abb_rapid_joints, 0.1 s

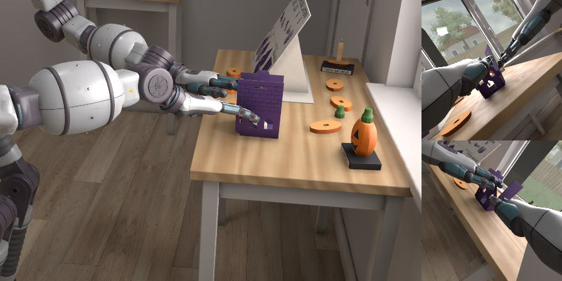R joints 30 39 -41 104 30 -40 11, 644 -116 16, 21 13 -97, 81 53 25, 35, tips 72 128 92, 37 178 119, 6 189 126. L joints 20 27 -37 100 -22 -19 50, 669 47 22, 58 -25 -77, -72 30 -63, 35, tips 72 -128 91, 38 -176 121, 6 -191 125. Torso joints 539. Base. Camera 731 -1394 635, -6 90 -43, 100 9 5
T_ROB_R: MoveAbsJ [29.9,38.5,-40.8,103.9,30.5,-39.8,11.1], vmax, fine, tool0;
T_ROB_R: g_MoveTo 35.3;
T_ROB_R: Set_thumb [72.2,127.7,91.5];
T_ROB_R: Set_index [37.5,177.6,118.9];
T_ROB_R: Set_middle [6.2,189.2,125.6];
T_ROB_L: MoveAbsJ [20.0,27.0,-36.6,100.1,-21.8,-18.8,49.6], vmax, fine, tool0;
T_ROB_L: g_MoveTo 35.1;
T_ROB_L: Set_thumb [72.0,-128.0,91.3];
T_ROB_L: Set_index [37.7,-176.0,120.5];
T_ROB_L: Set_middle [5.9,-190.9,124.8];
Set_torso [539.1];
Set_base [0.0,0.0,0.0];

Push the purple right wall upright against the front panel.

T_ROB_R: MoveAbsJ [30.0,38.1,-40.8,104.1,30.0,-40.3,11.2], vmax, fine, tool0;
T_ROB_R: g_MoveTo 35.5;
T_ROB_R: Set_thumb [72.9,127.9,91.6];
T_ROB_R: Set_index [37.5,178.0,118.7];
T_ROB_L: MoveAbsJ [20.6,27.4,-37.5,99.9,-20.9,-19.7,49.5], vmax, fine, tool0;
T_ROB_L: g_MoveTo 31.5;
T_ROB_L: Set_thumb [72.0,-127.9,91.4];
T_ROB_L: Set_index [34.8,-174.6,122.1];
T_ROB_L: Set_middle [9.0,-188.0,128.4];
Set_base [0.1,0.0,0.0];
